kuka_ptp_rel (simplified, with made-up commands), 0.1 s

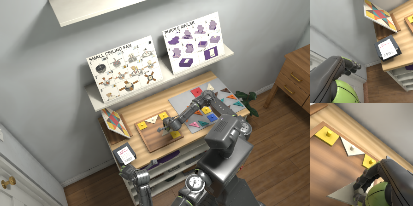R joints 87 19 -93 107 52 -102 111, 476 -41 900, 0 -1 -100, 91 -42 1, 6, tips 15 36 124, 24 56 126, 6 58 125, -10 42 58, -22 40 53. L joints 87 99 -43 125 100 -93 28, 310 400 1123, -1 -1 -100, -100 0 1, 96, tips 15 12 123, 21 -106 124, 4 -106 125, -13 -107 122, -28 -104 102. Torso joints 371. Base. Camera -173 638 2400, 46 -41 -79, -72 -70 -5

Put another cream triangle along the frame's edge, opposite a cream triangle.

R: PTP_REL {A1 0.19, A2 -3.25, A3 -1.53, A4 -1.90, A5 1.04, A6 -0.40, A7 3.35}
R: GRIP(0.0)
L: PTP_REL {A1 -0.01, A2 0.72, A3 -0.94, A4 0.58, A5 -0.13, A6 1.07, A7 -0.09}
SET_torso({t1 4.3})
